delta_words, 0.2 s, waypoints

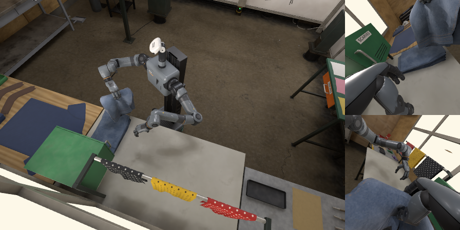R -392 1146 860, 11 98 -17, 52 -21 -83, 18, tips 12 28 124, 25 61 125, 6 63 126, -14 66 121. L -178 1249 587, 0 100 1, 99 0 11, 62, tips 17 -7 123, 27 -86 124, 6 -86 124, -16 -86 121. Base. Camera 2290, 4 86 51, 100 -5 0

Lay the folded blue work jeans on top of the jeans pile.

R up 2 away 1 tipaway 0 close 15t510546479i498476489m500484492r500495499 L away 1 tipaway 0 close 1t500499500i500501500m500501500r500501500 B500500539
